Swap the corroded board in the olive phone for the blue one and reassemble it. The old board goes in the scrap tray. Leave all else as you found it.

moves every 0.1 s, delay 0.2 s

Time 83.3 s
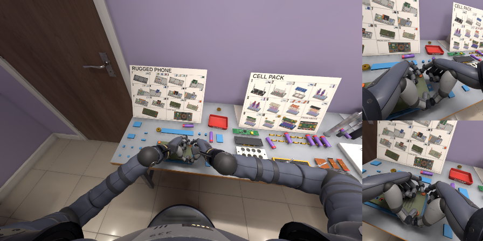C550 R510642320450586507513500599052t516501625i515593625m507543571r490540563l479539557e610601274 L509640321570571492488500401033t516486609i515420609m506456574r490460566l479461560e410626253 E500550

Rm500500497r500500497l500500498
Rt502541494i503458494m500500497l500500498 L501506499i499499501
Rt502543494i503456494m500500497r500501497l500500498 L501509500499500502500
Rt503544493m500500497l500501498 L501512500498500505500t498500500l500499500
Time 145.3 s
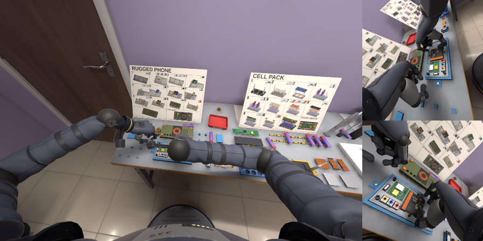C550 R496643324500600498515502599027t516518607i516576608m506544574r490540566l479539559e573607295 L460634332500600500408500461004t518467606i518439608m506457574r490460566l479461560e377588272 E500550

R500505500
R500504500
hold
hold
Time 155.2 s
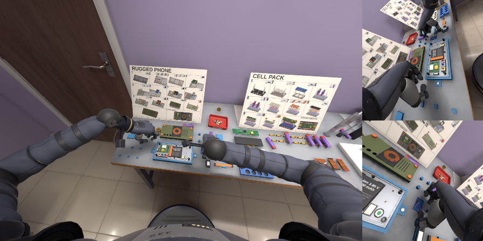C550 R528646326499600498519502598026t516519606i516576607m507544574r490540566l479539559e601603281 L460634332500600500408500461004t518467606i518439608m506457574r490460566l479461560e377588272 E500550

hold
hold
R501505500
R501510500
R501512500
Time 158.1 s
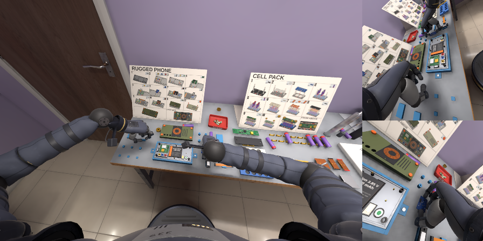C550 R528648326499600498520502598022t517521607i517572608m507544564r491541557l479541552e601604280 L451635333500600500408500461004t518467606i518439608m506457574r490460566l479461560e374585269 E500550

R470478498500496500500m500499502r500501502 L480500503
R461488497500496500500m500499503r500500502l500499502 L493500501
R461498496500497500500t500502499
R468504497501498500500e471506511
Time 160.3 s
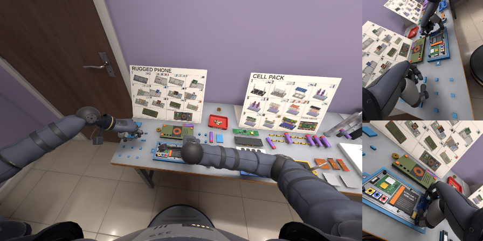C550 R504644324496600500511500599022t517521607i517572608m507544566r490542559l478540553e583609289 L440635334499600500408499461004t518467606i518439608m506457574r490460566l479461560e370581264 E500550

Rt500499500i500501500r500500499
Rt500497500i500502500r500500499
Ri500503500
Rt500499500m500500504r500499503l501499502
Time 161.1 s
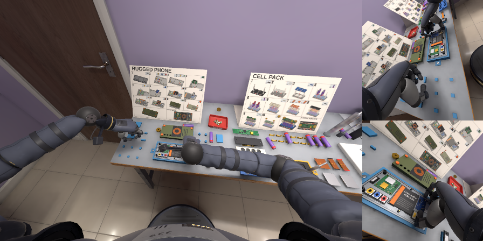C550 R504645324495600500511500599026t517518607i517575608m507544570r490541561l479539555e584609288 L440635334499600500408499461004t518467606i518439608m506457574r490460566l479461560e370581264 E500550

Rm500500501r500500502
R500498500i500499500m500500501r500500502l500500502 L501500500t500497500i501504500
R501490500t500503499i500497499r500500501 L509500499t500496500i501505500
R504482499500500499500t500501500i500499500r500500501 L518500497i501505500
R516480494 L529499496i500505500e507506512
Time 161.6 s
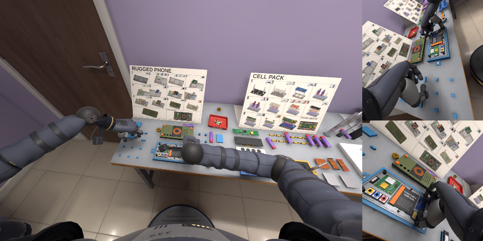C550 R504645324495600500511500599026t517519607i517575608m507544573r490540565l478538558e584609288 L440635334499600500408499461004t518466606i518439608m506457574r490460566l479461560e370581264 E500550

R530483487500500498500e526490496 L535499495t500499500i500505499
R540491481e536489487 L537499495500500499500t499498500i500505499
R542498478499501498500e539490480 L533500496t500498500
R537505477499501498500e535492476 L519499498t500496500i500502500
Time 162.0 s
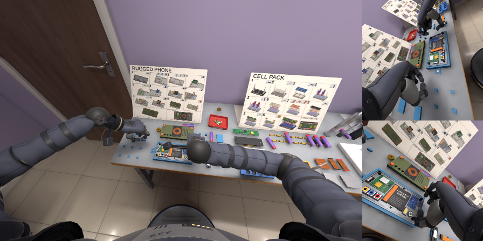C550 R511637321497600501511500599024t517520607i517574608m507544574r490540566l478539559e589606288 L451634333499600500408499461000t518462606i519446608m506457574r490460566l479461560e374584269 E500550

R530509480500500498500e529493477 L506499499t500496500
R521513485e521496480 Lt500500499
R514514490499500499500e514497486 Lt501498498i501504498m500500498r500500498l500500498
R507513495 Lm500500497r500500497
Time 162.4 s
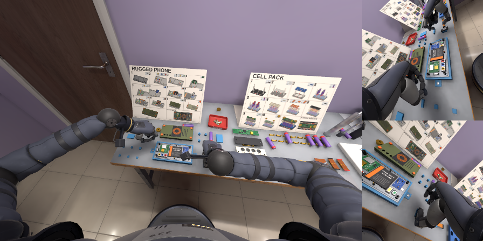C550 R525638313499600500512500599024t517520607i517574608m507544574r490540566l478539559e604602279 L460634332500600500408500461000t517460607i519448608m506457574r490460566l479461560e377587273 E500550

R504511497 Lm500500497r500500497l500500497
R501506499 Lt500498499m500500497r500499497
Ll500499498
hold
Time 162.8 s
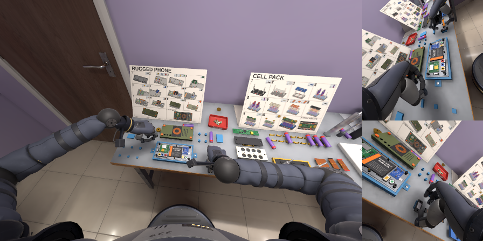C550 R531643309500600499512501599024t517520607i517574608m507544574r490540566l478539559e608602274 L460634332500600500408500461000t518460606i520449608m506457571r490460564l479461558e377587273 E500550

R500500500 Lm500500499
Lr500500499
Li500502499
Ll501500499
hold
R500501500
R500504499501501500500 Li500501499
R500507499 Lt500499499
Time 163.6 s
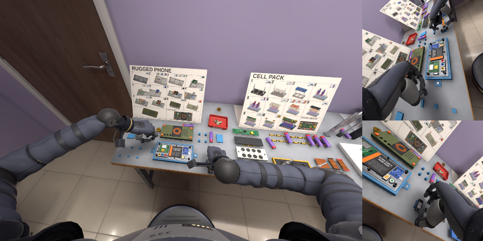C550 R531644309500600499512501599024t517520607i517574608m507544574r490540566l478539559e608602274 L460634332500600500408500461000t518460606i519449608m506457568r490459560l479460555e377587273 E500550

R500508499
R501507499
R501505499
R500503500 Lt500498499
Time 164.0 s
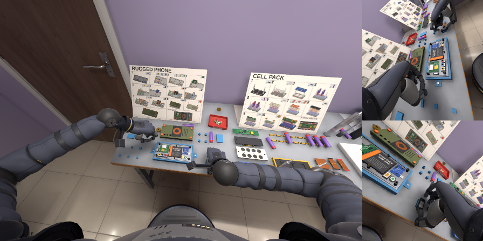C550 R531647309500600500513500599024t517520607i517574608m507544574r490540566l478539559e608603273 L460634332500600500408500461000t517461606i519449608m506457568r490459560l479460555e377587273 E500550

hold
hold
R500500500t500503500i500496500
Rt501511500i501489500
Ri501495500
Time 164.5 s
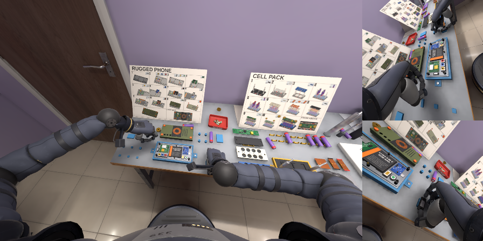C550 R531648308500600500513500599024t517520607i517574608m507544574r490540566l478539559e608603272 L460634332500600500408500461000t517461606i519449608m506457568r490459560l479460555e377587273 E500550

Rt500501499i500498499
Ri501495497m500500499r500500499l501501499
Rt500501498m500500497r500500497l501501498
Rl501500497
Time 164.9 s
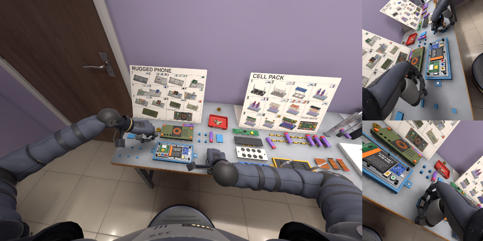C550 R531648309500600501513500599019t517523608i517571609m507544574r490540566l478539559e608603272 L460634332500600500408500461000t517461606i519449608m506457568r490459560l479460555e377587273 E500550

Rt500505499i501494499m500500497r500500497l500500497
Rt500505498m500500497r500500497
Rt500506498i501493498m500500497r500500497l501501498
hold
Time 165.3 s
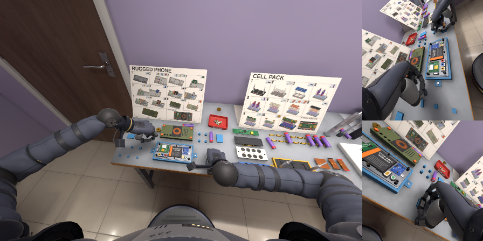C550 R531648309500600500513500599020t517522607i517570608m507544571r490540563l479539556e608603272 L460634332500600500408500461000t517461606i519449608m506457568r490459560l479460555e377587273 E500550

Ri501492498m500500497r500501497l500501498
R500498499
R500493500m500500497r500501497l500500498
R499486502
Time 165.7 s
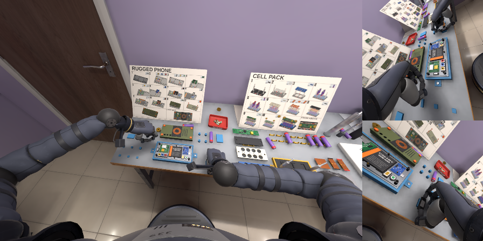C550 R531648309500600500513500599020t517522607i517570608m507544566r490541559l479540553e608603272 L460634332500600500408500461000t517461606i519449608m506457568r490459560l479460555e377587273 E500550

R495481505m500501498r500501498l500501498
R486479513 Li500502499
R476480521e473502528
R467486526500500499500e464504532
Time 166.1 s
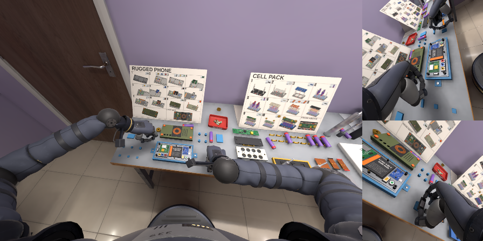C550 R530643309500600500513500599020t517522607i517570608m507544564r490542557l478541552e607603274 L460634332500600500408500461000t517461606i519449608m506457568r490459560l479460555e377587273 E500550

R462493527e459506529
R463498521e461507523
R467502514e466506516
R475506507501501500500e475506509
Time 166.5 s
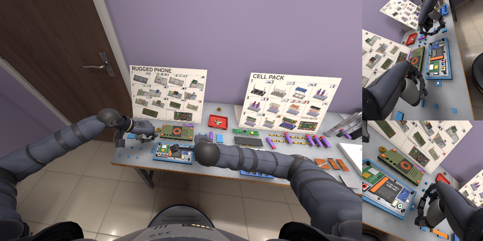C550 R515637321501600500513500599020t517522607i517570608m507545563r490542556l478542551e593605286 L460634332500600500408500461000t517461606i519449608m506457568r490459560l479460555e377587273 E500550

R483509504
R492511502
R498511500
hold
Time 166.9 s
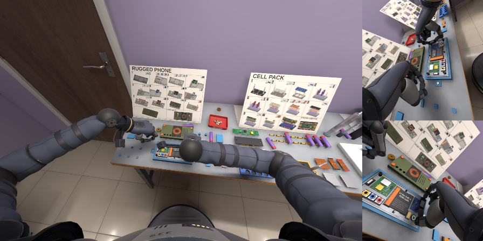C550 R506639324501600501514499599020t517522607i517570608m507545563r490542556l478542551e582607291 L460634332500600500408500461000t517461606i519449608m506457568r490459560l479460555e377587273 E500550

hold
R500500500
hold
hold
hold
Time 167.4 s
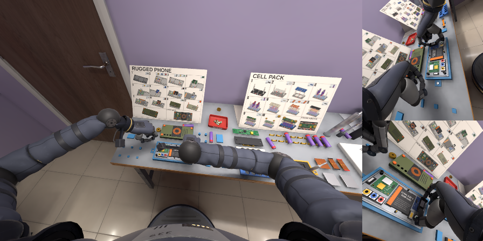C550 R506642324501600501514499599020t517522607i517570608m507545563r490542556l478542551e581608290 L460634332500600500408500461000t517461606i519449608m506457568r490459560l479460555e377587273 E500550

R500501500502498501500
R500503500503497502500
R501504499502498501500
hold
R499502500
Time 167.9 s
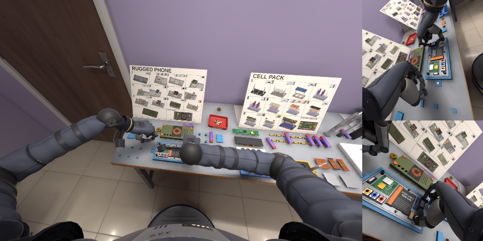C550 R505643324500600503512497599020t517522607i517570608m507545563r490542556l478542551e583608290 L460634332500600500408500461000t517461606i519449608m506457568r490459560l479460555e377587273 E500550

R499502500
R500502500
R500502500t500505498i501494497
Rt500502499i500498499
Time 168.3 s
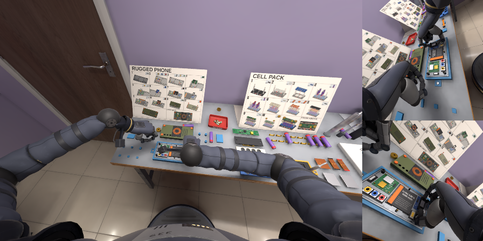C550 R505644324499600504511496599020t517522607i517570608m507545563r490542556l478542551e583608289 L460634332500600500408500461000t517461606i519449608m506457568r490459560l479460555e377587273 E500550

Rt500499500i500501500
Rt500497500i500502500
Ri500502500
Rt500499500i500503500m500499503r500499502l500499501
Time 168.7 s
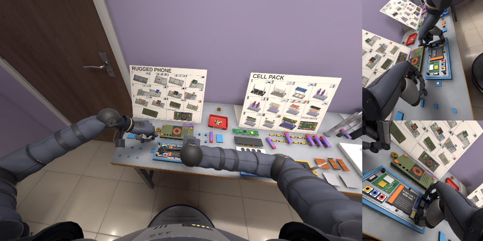C550 R505645324499600504511496599021t517522607i517570608m507545563r490542556l478542551e583609289 L460634332500600500408500461000t517461606i519449608m506457568r490459560l479460555e377587273 E500550

Rt500501500m500499506r500497503l501497503
Ri500501499m500499507r500499506l501498505
Rm500500506r500500504
Rm500500505r500500503l500500502
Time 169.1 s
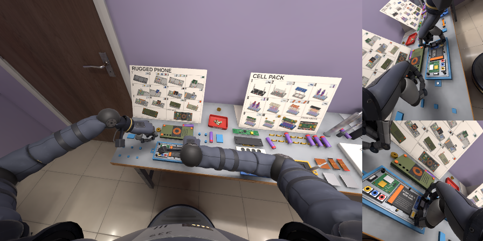C550 R505645324499600504511496599024t517520607i517573608m507544566r490541558l478540552e583609289 L460634332500600500408500461000t517461606i519449608m506457568r490459560l479460555e377587273 E500550

Rr500500502l500500502
hold
R501496500r500500502l500500502
R501492500t500505499i500496500r500500503l500500503
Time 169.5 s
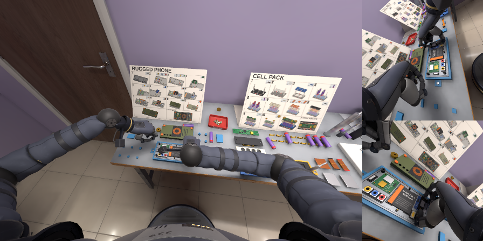C550 R505645324499600504511496599023t517520607i517573607m507543573r491540562l479539556e583609289 L460634332500600500408500461000t517461606i519449608m506457568r490459560l479460555e377587273 E500550

R500493500i501490500
R500497500499500500500i500495500
R501499501498501500500t500502500i500495500
R501499501498501500500i500497500
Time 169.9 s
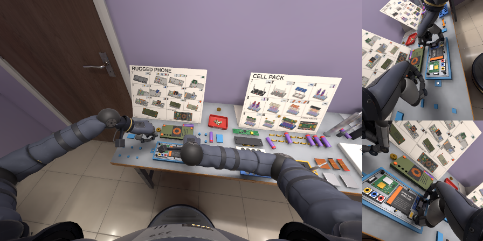C550 R506642324499600504511496599017t517524606i517569608m507543574r491540566l478539560e583608289 L460634332500600500408500461000t517461606i519449608m506457568r490459560l479460555e377587273 E500550

R500499500498501500500t500502500
R501499500498501500500t501503500i500499500
Rt500501500
Rt500502499i500497499m500500499r500500499l501500499
